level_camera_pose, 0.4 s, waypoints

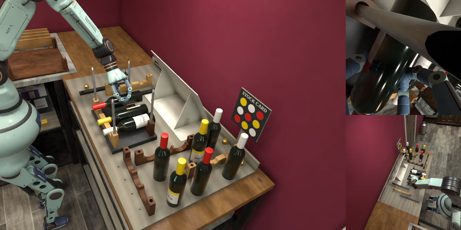R -149 734 944, 45 79 -42, 41 -60 -69, 36, tips 0 -64 145, 6 4 143, -7 4 143. Base. Camera 868, 7 65 76, 99 -11 0
R463684486545579458541440431036t500500500i500500500m500500500 B500500500

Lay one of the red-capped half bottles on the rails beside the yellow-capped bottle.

R463688486544580459542441431021t500544493i486477483m513477484
